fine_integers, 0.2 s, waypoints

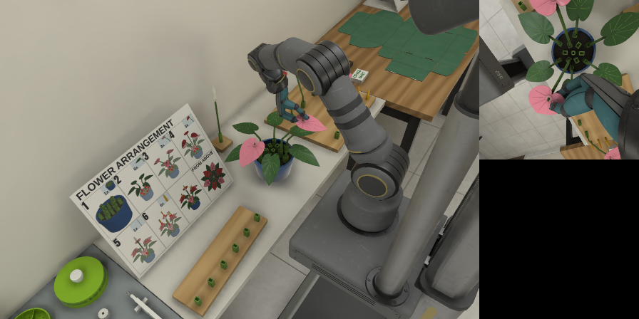R 339 -151 220, -90 -23 -37, 35 11 -93, 0, tips 13 34 104, 18 44 104, 4 44 104. Base. Camera -72 602 980, 45 -50 -74, -79 -61 -7
33883,-15064,21965,-12966,-17052,11364,0,1308,3375,10396,1810,4359,10417,377,4356,10367,0,0,0

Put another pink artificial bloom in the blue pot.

33942,-15095,21537,-12972,-17063,11356,0,1310,4261,10090,1786,3814,10126,392,4032,10200,23,1,0
